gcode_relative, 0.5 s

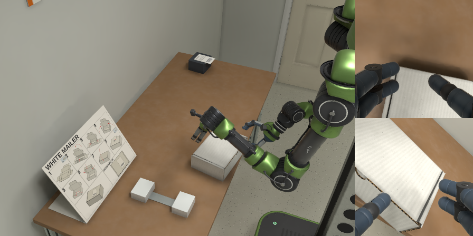R 372 -59 914, 87 0 -50, 35 -72 60, 55, tips 0 -36 146, 12 37 146, -12 36 147. L 559 83 977, 40 -15 -90, -6 -99 14, 33, tips 0 26 145, 12 -25 147, -12 -25 147. Base. Camera 175 1236 2063, 30 -71 -63, -92 -39 0

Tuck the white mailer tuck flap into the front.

T1 G91 G1 X34.0 Y7.7 Z-29.2 A-1.0 B0.6 C-0.2 S44.1
T1 M100 (thumb) 0.0 3.8 -0.5
T1 M100 (index) 0.0 -2.8 0.1
T1 M100 (middle) 0.0 -3.0 -0.8
T2 G91 G1 X0.0 Y0.0 Z0.0 A0.0 B0.0 C0.0 S25.6
T2 M100 (thumb) 0.0 -3.7 -0.6
T2 M100 (index) 0.0 5.0 -0.7
T2 M100 (middle) 0.0 3.9 -0.7
